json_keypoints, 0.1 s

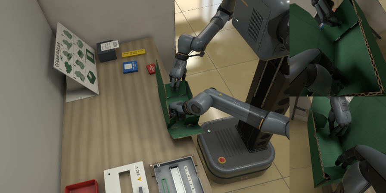R 374 -92 859, 0 0 -100, 69 72 0, 70, tips 17 5 124, 27 88 125, 6 94 125, -13 41 67. L 447 98 830, 28 10 -95, -40 92 -2, 0, tips 16 -39 123, 24 -53 126, 6 -51 122, -14 -43 56. Base. Camera 607 726 1776, -3 -65 -76, -98 18 -12
{"right": {"points": [373.7, -92.8, 978.7, 343.2, -124.8, 858.5, 405.0, -59.9, 859.0], "thumb": [16.6, 4.6, 123.7], "index": [27.3, 87.6, 124.7], "middle": [5.6, 93.8, 124.6], "ring": [-13.1, 40.5, 66.8]}, "left": {"points": [413.6, 86.0, 944.3, 443.3, 107.6, 829.7, 451.2, 89.3, 830.0], "thumb": [16.1, -39.5, 122.6], "index": [24.0, -52.8, 125.6], "middle": [5.6, -51.2, 122.3], "ring": [-13.6, -43.1, 56.4]}, "base": [0.0, 0.0, 0.000]}

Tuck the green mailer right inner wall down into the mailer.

{"right": {"points": [379.0, -92.7, 976.7, 357.2, -121.7, 856.3, 403.7, -62.7, 857.1], "thumb": [16.6, 15.7, 123.7], "index": [26.3, 75.5, 124.7], "middle": [5.6, 94.5, 124.2], "ring": [-13.2, 40.5, 67.0]}, "left": {"points": [414.8, 88.7, 923.4, 440.3, 112.0, 808.0, 448.3, 93.6, 807.8], "thumb": [22.2, -73.8, 104.0], "index": [22.0, -30.3, 114.8], "middle": [5.6, -37.6, 114.6], "ring": [-13.5, -43.2, 56.4]}}
